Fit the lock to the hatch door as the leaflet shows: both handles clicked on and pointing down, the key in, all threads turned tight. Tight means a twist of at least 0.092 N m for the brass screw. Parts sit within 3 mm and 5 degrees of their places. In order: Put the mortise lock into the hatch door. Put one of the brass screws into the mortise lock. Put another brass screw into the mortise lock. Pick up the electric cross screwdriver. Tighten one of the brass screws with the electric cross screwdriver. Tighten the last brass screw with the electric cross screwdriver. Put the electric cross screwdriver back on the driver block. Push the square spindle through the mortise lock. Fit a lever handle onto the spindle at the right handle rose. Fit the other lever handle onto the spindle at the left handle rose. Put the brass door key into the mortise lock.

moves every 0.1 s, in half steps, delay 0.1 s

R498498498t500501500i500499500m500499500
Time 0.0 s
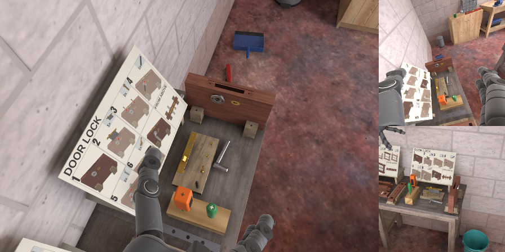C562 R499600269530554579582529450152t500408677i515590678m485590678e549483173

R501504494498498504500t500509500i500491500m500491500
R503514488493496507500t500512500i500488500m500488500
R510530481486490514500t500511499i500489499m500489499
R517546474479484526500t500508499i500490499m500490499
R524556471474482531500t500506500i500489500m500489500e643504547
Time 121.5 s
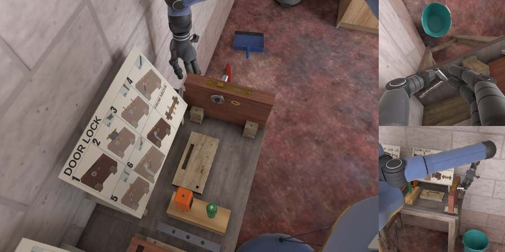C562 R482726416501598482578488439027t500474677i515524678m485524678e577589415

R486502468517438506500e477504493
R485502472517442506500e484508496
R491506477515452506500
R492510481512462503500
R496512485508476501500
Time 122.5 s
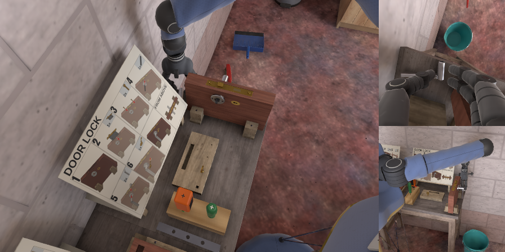C562 R478731408501600500600499494027t500474677i515524678m485524678e571588414

R498500496
R498506496
R498512496
R500516496
R500518496
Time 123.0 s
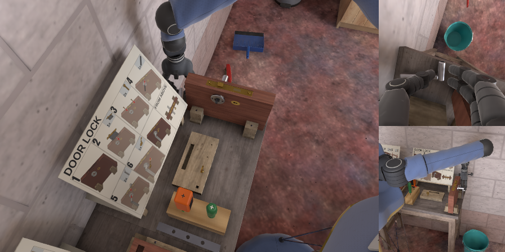C562 R477733408501600500600499494027t500474677i515524678m485524678e570590413

R500520496500500502500
R498518496
R500514498
R500508498
R500504496
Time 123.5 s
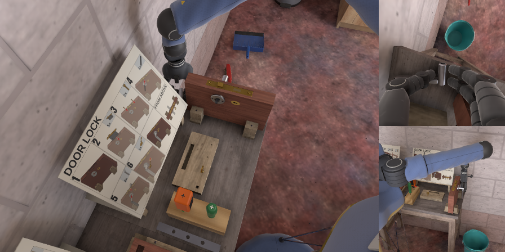C562 R477739408500600500600500494027t500474677i515524678m485524678e569594414

R500500496
hold
Rt500505500i500496500m500496500
Rt500506500i500495500m500495500
Rt500506500i500495500m500495500
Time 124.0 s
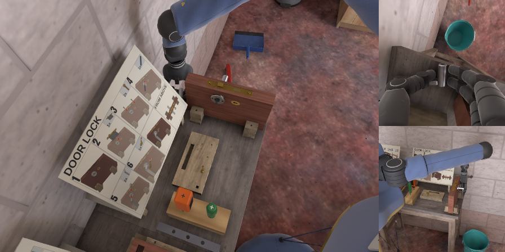C562 R477739408500600500600500494021t500477677i515521678m485521678e570594414

Rt500506500i500495500m500495500
Rt500506500i500495500m500495500
Rt500505498i500497499m500497499
Rt500512494i500491496m500491496
Rt500520490i500485493m500485493
Rt500521490i500484493m500484493
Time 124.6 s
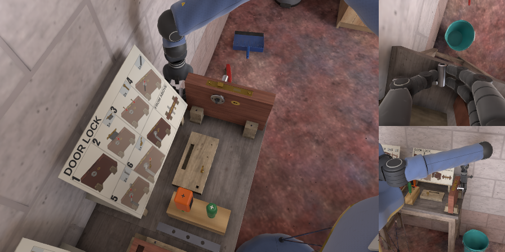C562 R477739408500600500600500494013t500482676i515517678m485518678e569594414

Rt500521491m500484494
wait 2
R500490498
R500482498
R500464498
R502448496e502472498
R506430497
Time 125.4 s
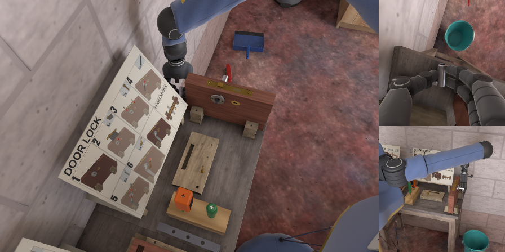C562 R478734408500600500600500494013t500482676i515517678m485518678e571590414

R512418499
R530416502500502500500
R546418503500504500500
R562420505500504498500
R572422506498504498500e577462509
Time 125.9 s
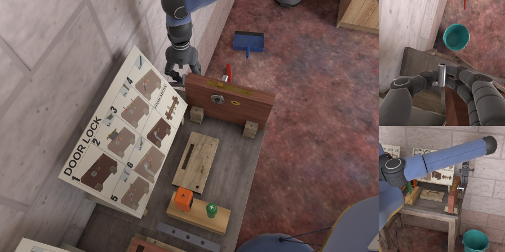C562 R484716409499600500600501493013t500482676i515517678m485518678e582580415

R574424505498506498500e584464508
R576424505500506498500e584470506
R574428501500506498500e580470501
R575432493498506498500
R574442472498508498500
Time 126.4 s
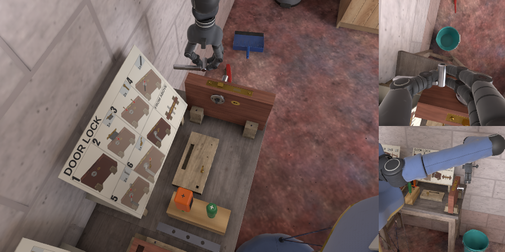C562 R504695411499600501599501488013t500482676i515517678m485518678e605570417

R570452454500512500500
R570466436500514498500e563496497
R569472424498514498500e559498497
R566476419498516498500e557506499
R568478419498516500500e555506494
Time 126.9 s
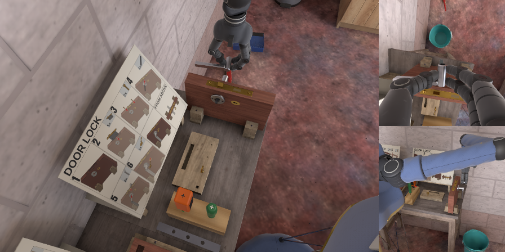C562 R525683396499600501597502476013t500482676i515517678m485518678e628567416

R566480417498512500500e553506494
R564482415498508498500e543506495
R556494420e530506498
R547506429498502498500e520508498
R532518449
